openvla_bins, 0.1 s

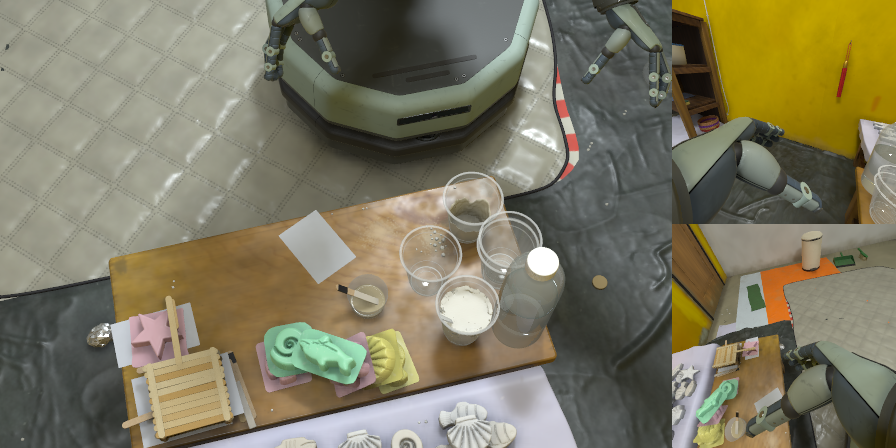R -46 -204 1207, 11 98 19, -87 0 50, 81, tips 13 -10 103, 18 89 104, 3 90 105, -11 90 102. L 408 -194 1301, -29 92 25, -87 -36 32, 81, tips 13 10 103, 18 -89 104, 3 -89 105, -11 -90 102. Camera 1617, -3 -44 -90

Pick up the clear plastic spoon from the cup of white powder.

128 128 128 128 128 128 255 128 128 128 128 128 128 128 128 128 128 128 128 128 128 128 128 128 128 255 128 128 128 128 128 128 128 128 128 128 128 128
